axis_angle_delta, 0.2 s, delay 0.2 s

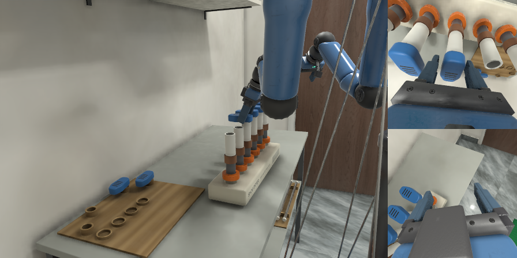R 489 -398 370, 65 -29 -71, -40 -91 0, 94. L 471 -27 256, 35 19 -92, -48 88 0, 58. Base. Camera -384 793 542, 80 -54 -27, -57 -82 -5

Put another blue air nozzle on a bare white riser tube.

right position: 0.0 0.0 0.0
left position: 0.0 0.1 0.9; gripper: 5.8
base: 0.0 0.0 0.0
